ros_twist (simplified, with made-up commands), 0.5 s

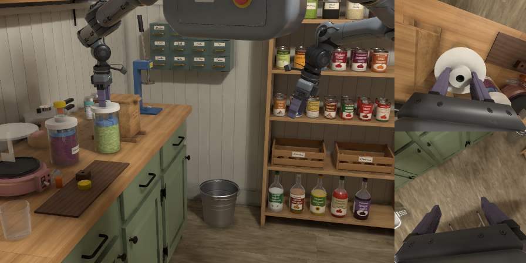R 466 -30 243, -2 29 -96, 100 0 -2, 94. L 324 742 213, 0 0 -100, -92 -39 0, 46. Base. Camera -988 -455 657, 82 47 -31, 50 -87 -1

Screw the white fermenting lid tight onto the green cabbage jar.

right_twist: {linear: {x: 0.000, y: 0.000, z: 0.000}, angular: {x: 0.00, y: 0.00, z: 0.00}}
right_gripper: {position: 0.094}
left_twist: {linear: {x: 0.002, y: 0.001, z: -0.040}, angular: {x: 0.00, y: 0.00, z: 0.00}}
left_gripper: {position: 0.036}
cmd_vel: {linear: {x: 0.000, y: 0.000}, angular: {z: 0.000}}
